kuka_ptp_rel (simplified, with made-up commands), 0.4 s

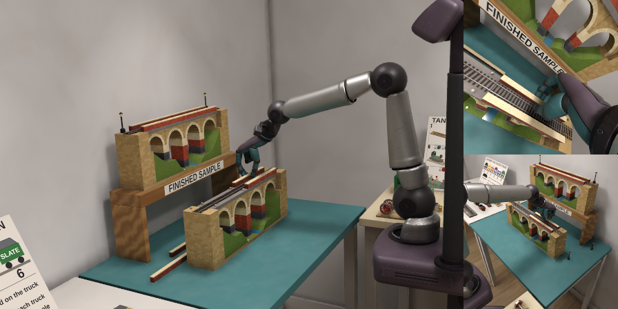R joints 9 12 7 94 -3 36 1, 588 -17 185, 1 -3 -100, 100 -3 1, 13, tips 15 33 124, 24 61 125, 7 61 126, -10 43 56, -22 42 51. Torso joints 530. Camera -161 1477 643, 46 -86 -23, -88 -46 -6

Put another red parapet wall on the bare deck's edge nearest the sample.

PTP_REL {A1 -0.78, A2 -0.36, A3 0.08, A4 -3.16, A5 -0.54, A6 3.53, A7 0.98}
GRIP(24.8)
SET_thumb({thumb_x 0.0, thumb_y -2.1, thumb_z 0.2})
SET_index({index_x 0.0, index_y 1.9, index_z 0.0})
SET_middle({middle_x -1.0, middle_y 2.7, middle_z 0.0})
SET_ring({ring_x 0.2, ring_y -2.0, ring_z 7.0})
SET_little({little_x -0.1, little_y -2.0, little_z 6.3})
